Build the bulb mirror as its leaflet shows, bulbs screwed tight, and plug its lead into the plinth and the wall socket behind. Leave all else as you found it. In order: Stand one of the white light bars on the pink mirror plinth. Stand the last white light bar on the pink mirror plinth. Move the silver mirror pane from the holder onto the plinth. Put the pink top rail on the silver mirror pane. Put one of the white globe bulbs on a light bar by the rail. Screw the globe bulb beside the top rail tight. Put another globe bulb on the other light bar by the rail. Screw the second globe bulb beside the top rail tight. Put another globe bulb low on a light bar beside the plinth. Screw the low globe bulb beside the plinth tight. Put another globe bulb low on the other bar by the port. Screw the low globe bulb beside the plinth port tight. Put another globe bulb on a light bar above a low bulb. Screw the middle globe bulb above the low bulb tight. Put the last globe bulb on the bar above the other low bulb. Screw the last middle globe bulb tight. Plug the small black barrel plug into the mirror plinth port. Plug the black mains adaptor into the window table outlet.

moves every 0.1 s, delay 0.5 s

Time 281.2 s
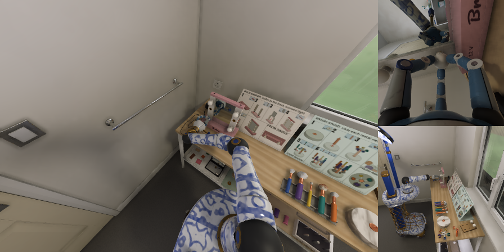C550 R533675418557513581438571533026t500478645i520509646m484510645e556630327 E522550

Rm503497498
hold
R500500500500500500500
Rm504498498
hold
Ri490501497
Rt500501500i493500498m503498499
Rt500501500i497500499m501499499
Rt500499500i501500500m499500500
Rt500498500i501501500m499501500
Rt500497500i501501500m498501500
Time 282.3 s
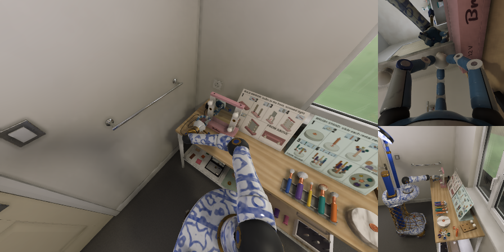C550 R533675418557513581437570534027t500479645i521509646m482509645e557630326 E522550

Rt500497500i501502500m497501500
Rt500497500i503503500m496502500
hold
Ri502502500
Rt500498500i501502500m497502500
R500500500498499497500t500498501m497503501
R500499501485496481500t500498501
R500498503472494464500t500498501i501501501
R500498502467494456500
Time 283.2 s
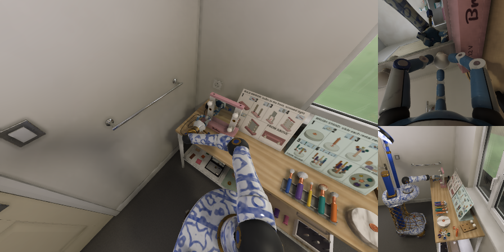C550 R533675418557513581437570533035t500474645i524512646m478511645e557630326 E522550

R500498501467494455500
R500499501467494456500
R500499501467494456500
R500500501466494455500
R500500500466494455500
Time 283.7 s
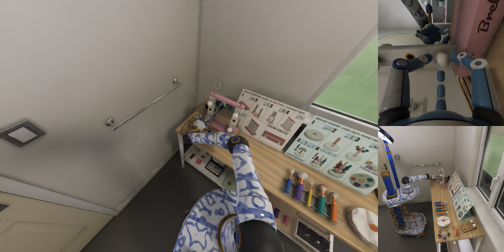C550 R533675418557514581460591512041t500472646i525514646m475514646e555625328 E522550

R499501500467493456500
R500501500469493459500
R500500500481496474500
hold
R500500500499500499500
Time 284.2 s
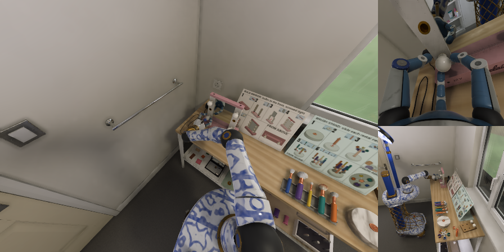C550 R534675419560515579543577453042t500471646i526514647m475514646e545616329 E522550

hold
hold
Rt500502500i497499500m502499500
Rt500505500i495497500m504498500
Ri495497500
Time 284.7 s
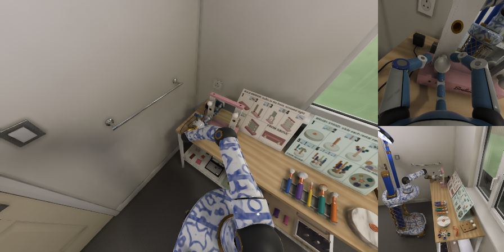C550 R533675419561513578576517438042t500471646i526514647m475514646e539612329 E522550

Rt500505500i495497500m499500500
Rt500504500i495497500m499501500
Rt500504500i499500499
Rt500504500i500500499
Rt500504500
Rt500505500
Rt500502499i495497498m505497498
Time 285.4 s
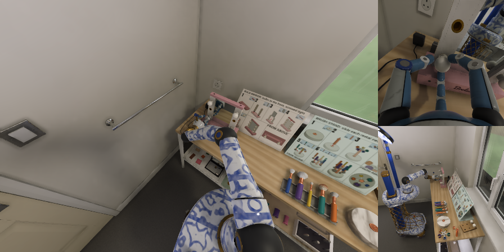C550 R533675419561513578576517438034t500476646i521512647m476514647e539612329 E522550

Rt500506497i489494496m511493496
Rt500509495i484491493m516491494
R501500499501500502500t500510495i485492493m515492494
R501500498507502510500
R501500498513504518500
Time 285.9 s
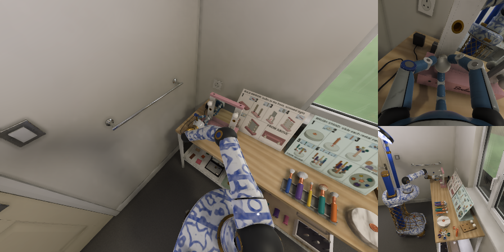C550 R533675419561513578576517438031t500482647i521512647m475515647e539612329 E522550

R501500498516504521500t500510495i484494493m514491494
R501499498517504522500t500511494i481497492m513490493
R501500499517504522500i481499492m511488493
R500500499516504521500i481502493m510486494
R500500499513503516500t500511495i479504493m508483494
R500500500499500498500i479507493m507482494
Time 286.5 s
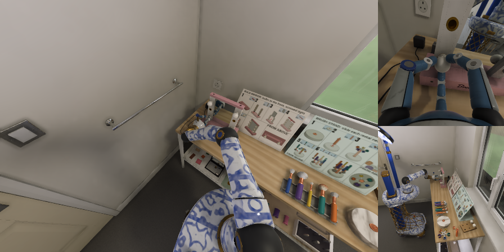C550 R534675419561514578571534438027t500482646i520507646m479514646e540613329 E522550

Ri480509493m507479493
hold
hold
Rm509478493
Rt501508496i486502494m508482494
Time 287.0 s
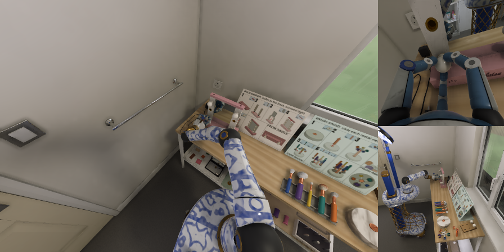C550 R534675419561514578547573450025t500483645i520502645m482518646e544615329 E522550

Rt500504498i495501498m504494498
R499501500t500499500i500501500m500501500
R499501499i500501500m499501500
Rt500499500i501502500m498500500
Rt500498500i501502500m497500500
Rt500495500i503504500m495501500
Rt500489500i507509500m493501500
Rt500490501i508510501m495500501
Rt500494501i504509501m498498501
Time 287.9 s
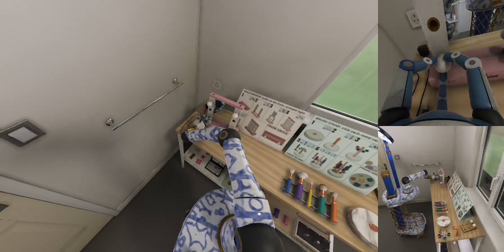C550 R534675418561514578552567447029t500481646i521503645m479518646e543615329 E522550

R500499500i500505501m501497501
R495498494496499496500m502497500
R490496485492498490500
R487491473490498487500
R487487464490498487500
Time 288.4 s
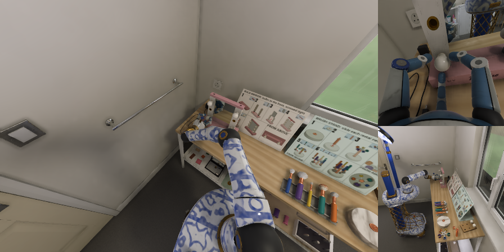C550 R534675418561514578552567447047t500470646i528512646m472519646e543615329 E522550

R494482458493499491500
R501479458497500496500
R504480462
R505483468e499474497
R503487475e490473496
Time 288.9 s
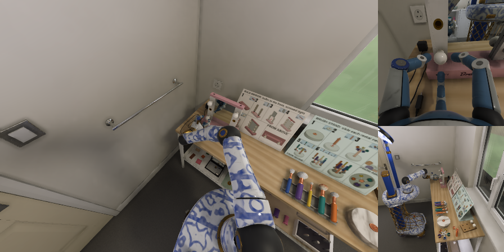C550 R529672409561515578563552442046t500469647i527515646m473516647e542610329 E522550

R502490480e488478495
R502495488e492488496
hold
hold
R500500500
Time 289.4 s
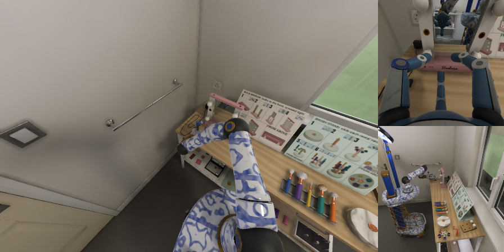C550 R529664389560514579566545441046t500469647i527515646m473515647e545597327 E522550

hold
B500498500
B499493500
B499487500
B498481500
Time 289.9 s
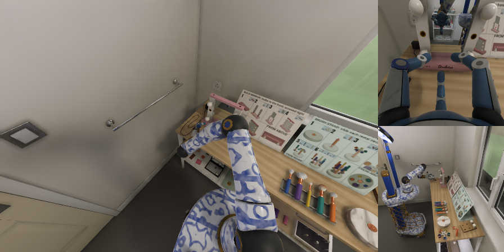C550 R530662385561514578566545440046t500469647i527515646m473515647e542591326 E522550

B497476500
B497471500
B497466500
B496461500
B495456500
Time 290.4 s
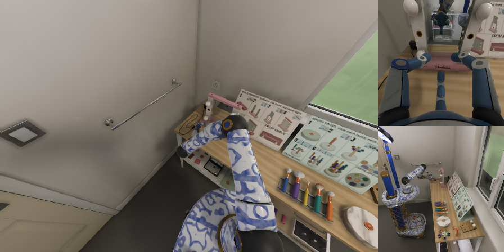C550 R530662385561514578566545440046t500469647i527515646m473515647e541591326 E522550

B495452500
B495449499
B495445499
B494443500
B494442500
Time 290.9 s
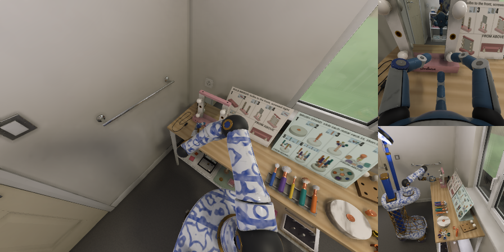C550 R530662385561514578566545440046t500469647i527515646m473515647e542591326 E522550

B494439500
B494437500
B493438499
B493438499
B494438500
